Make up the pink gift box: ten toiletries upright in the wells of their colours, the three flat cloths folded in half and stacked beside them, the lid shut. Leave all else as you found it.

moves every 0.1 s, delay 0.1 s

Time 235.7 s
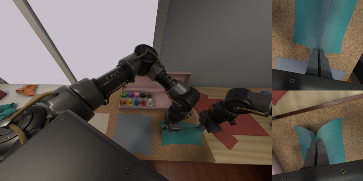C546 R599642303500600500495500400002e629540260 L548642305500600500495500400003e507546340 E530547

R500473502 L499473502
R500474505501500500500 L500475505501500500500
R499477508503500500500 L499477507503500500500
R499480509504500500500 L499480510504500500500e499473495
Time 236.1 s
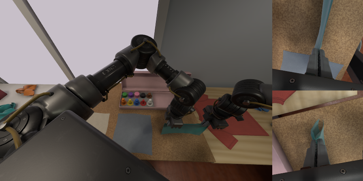C546 R599632305500600502495502400002e629534258 L548632307501600502495502400003e505538341 E530547

R500483510504500500500 L499483510504500501500e501470492
R500485510504500500500 L499485510504500501500e500477494
R500487510504500499500 L499487509504500500500e499485496
R500489508504500499500 L499490508503500500500
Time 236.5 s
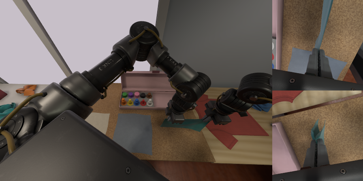C546 R599626309500600508495508400002e629530257 L548625311500600508495508400003e505528339 E530547

R499492507 L499492507503500500500
hold
R500498501501500500500 L500498501
hold
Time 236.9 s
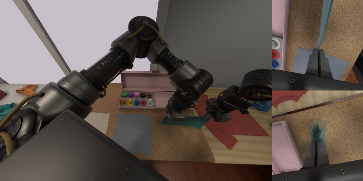C546 R599623310501599510495510401002e629529257 L548623313501599510495510401003e504526338 E530547

hold
hold
hold
hold
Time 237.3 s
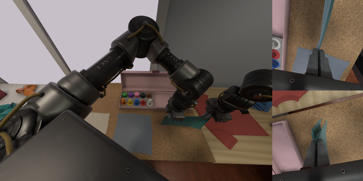C546 R599623310501599511495511401002e629529257 L548623313501599510495510401003e504526338 E530547

hold
hold
hold
hold
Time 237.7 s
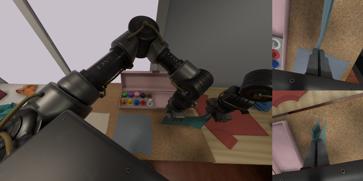C546 R599623310500599511495511401002e629529257 L548623313501599510495510401003e504526338 E530547

hold
R500499504 L499499504501500500500
R500498508501500500500 L499498508
R500496512502500500500 L499496512502500500500
R499495514503500500500 L499495514503500500500
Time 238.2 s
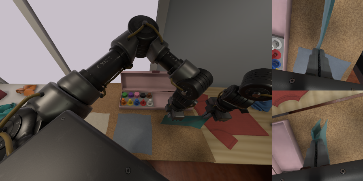C546 R599623312500599511495511401002e628529258 L548623315501599511495511401003e503525339 E530547

R499494517504500500500 L499494517504500500500
R500494520505500499500 L500494520504500500500
R500494523505500499500e493496507 L500494523505500500500
R499494527506500500500 L499494527505500500500
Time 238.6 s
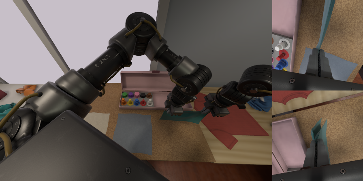C546 R599620320501599517495517401002e626528260 L548620322501599516495516401003e502523339 E530547

R499494530506500500500 L499495530506500500500
R499496532506500500500 L499496533506500500500
R500497534507500499500 L500497534507500500500e495494501
R500499536507500500500 L500498535507500500500
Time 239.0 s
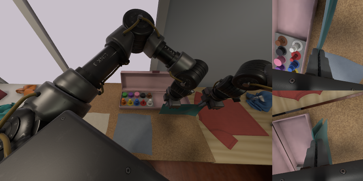C546 R599619332501597524496524403002e623529265 L548619335501597524495524403003e499522341 E530547

R500500535507500500500 L500500534507500500500
R500500535507500500500 L500500535507500500500
R500500535507500499500 L499501536507500500500
R500501535507500499500 L499501535506500500500
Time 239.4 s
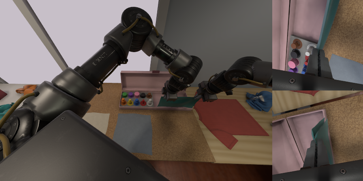C546 R599618346501594533496533406002e618532270 L548618349501594533495533406003e498522342 E530547

R500502535507500499500 L500502535506500499500
R501502535506500500500 L500502534505500499500
R501503534505500500500 L500503533505500500500
R501503532505501500500 L501503532505500500500e500503501
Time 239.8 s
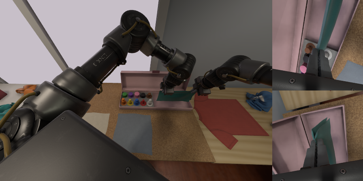C546 R600619361501592540496540409002e612536276 L549619363502592540496540409003e496525344 E530547

R500504529505500499500 L501505530505500500500
R500506526504500499500 L500506527504500500500
R500508523504500500500 L500508523503500500500e498515506
R501509521503500500500 L500509521503500500500e497518507
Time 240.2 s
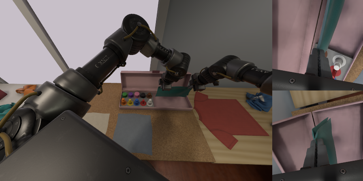C546 R600621372502589545496545411002e604542282 L549622375502589545496545411003e496528345 E530547

R501510519503500500500 L500510518503500499500e498516506
R500510516 L500510516e500513504
R501509513502501500500 L500509513502500500500e500512503
R501509511 L500509511e499513503
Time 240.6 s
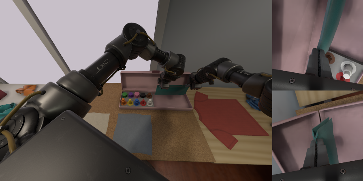C546 R600626380502588548496548412002e598548286 L549626382502588548496548412003e496534347 E530547

R500508509502500499500 L500508509e500513503
R500507507 L500507507501500500500e499512503
R500505506 L500505505
R500504504 L500504503
